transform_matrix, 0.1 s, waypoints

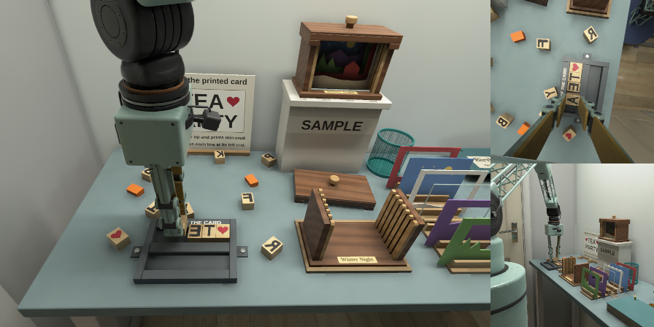R 718 -554 70, 0 0 -100, 1 100 0, 33. Camera 618 -188 471, -6 -80 -60, -100 4 5
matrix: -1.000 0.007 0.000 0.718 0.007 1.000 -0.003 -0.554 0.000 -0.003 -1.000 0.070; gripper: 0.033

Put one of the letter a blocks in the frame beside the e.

matrix: -1.000 0.002 0.002 0.718 0.002 1.000 -0.002 -0.555 -0.002 -0.002 -1.000 0.071; gripper: 0.000
